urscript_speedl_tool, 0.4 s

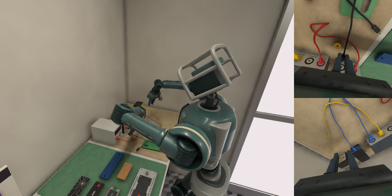R 51 610 1180, -23 94 25, -74 0 -68, 27. L -95 707 894, -32 94 11, -32 0 -95, 11. Base. Camera 775, 1 43 90, 100 -3 0

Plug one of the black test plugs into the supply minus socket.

speedl(in_tool([0.000, 0.000, 0.000, 0.00, 0.00, 0.00]), a=5) # right
rq_move(193) # right
speedl(in_tool([-0.023, 0.001, 0.050, 0.00, 0.00, 0.00]), a=5) # left
rq_move(255) # left
set_base([0.000, 0.000, 0.000])
